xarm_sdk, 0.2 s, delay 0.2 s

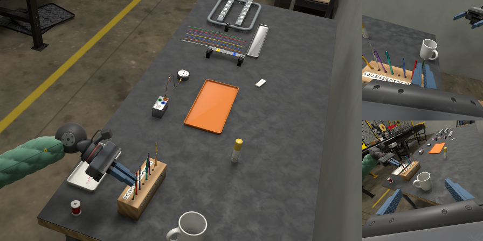R 625 -8 211, 8 92 -38, 99 -10 -6, 110. L 492 328 145, 70 -57 -43, -62 -79 3, 7. Camera 318 -435 1068, 28 70 -66, 95 -30 8
right.set_servo_cartesian([624.6, -7.7, 210.7, -171.7, -67.7, 76.2])
right.set_gripper_position(850)
left.set_servo_cartesian([492.0, 327.6, 145.5, 176.5, -64.6, -34.9])
left.set_gripper_position(52)

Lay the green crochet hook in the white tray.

right.set_servo_cartesian([624.5, -7.7, 210.8, -171.9, -67.7, 76.5])
left.set_servo_cartesian([499.7, 321.9, 141.0, 176.6, -64.5, -35.0])
left.set_gripper_position(65)
